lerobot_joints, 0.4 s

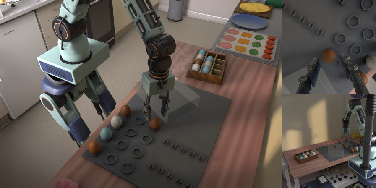R joints 1 30 -16 103 10 49 18, 505 -110 100, 0 -1 -100, -63 -78 1, 52. Torso joints 374. Base. Camera 737 -642 720, -36 65 -67, 87 49 0
{"j1.pos": 0.7, "j2.pos": 29.7, "j3.pos": -15.5, "j4.pos": 102.9, "j5.pos": 9.7, "j6.pos": 48.7, "j7.pos": 18.4, "grip.pos": 38, "t1.pos": 373.8, "forward.pos": 0.0, "left.pos": 0.0, "turn_left.pos": 0.0}

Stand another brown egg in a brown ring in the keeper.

{"j1.pos": 1.2, "j2.pos": 32.5, "j3.pos": -14.7, "j4.pos": 104.0, "j5.pos": 10.6, "j6.pos": 44.8, "j7.pos": 17.7, "grip.pos": 38, "t1.pos": 373.8, "forward.pos": 0.2, "left.pos": 0.1, "turn_left.pos": 0.0}
